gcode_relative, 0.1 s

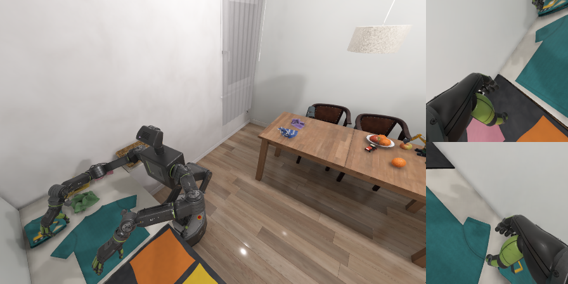R 646 -194 879, -1 0 -100, 99 14 -1, 60, tips 15 11 125, 21 86 125, 4 87 125, -12 87 122, -27 87 110. L 572 246 927, 21 8 -98, -88 45 -15, 60, tips 15 -11 125, 21 -86 125, 4 -87 125, -12 -88 121, -28 -89 109. Base. Camera 537 813 1774, -67 -46 -58, -55 84 -4

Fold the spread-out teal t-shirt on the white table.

T1 G91 G1 X4.6 Y3.4 Z-3.0 A-0.2 B-0.1 C0.2 S61.0
T1 M100 (thumb) 0.0 -2.7 0.1
T1 M100 (ring) 0.0 -1.5 0.0
T2 G91 G1 X6.4 Y-6.8 Z-7.0 A0.5 B-0.4 C-3.5 S61.2
T2 M100 (thumb) 0.0 3.9 0.0
T2 M100 (ring) 0.0 1.6 0.0
